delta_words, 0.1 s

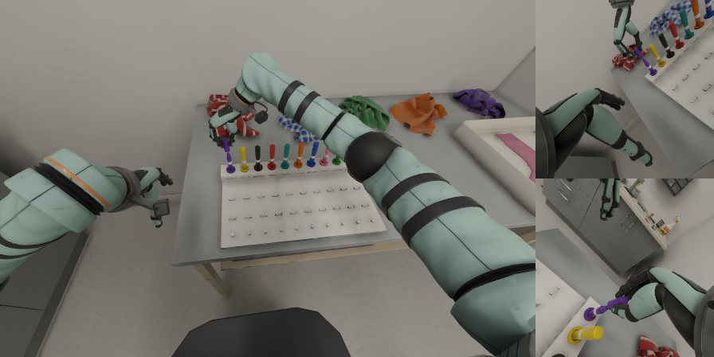R -109 384 424, 0 100 0, -100 0 -8, 8, tips 13 28 104, 19 48 105, 5 48 105. L -210 363 223, 0 100 0, 13 0 -99, 81, tips 13 10 103, 18 -89 104, 3 -90 105. Base. Camera 540, 2 79 62, 100 -2 0

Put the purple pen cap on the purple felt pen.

R down 12 close 8t501500500i500501500m500499500 L right 0 tipaway 0 B500500500
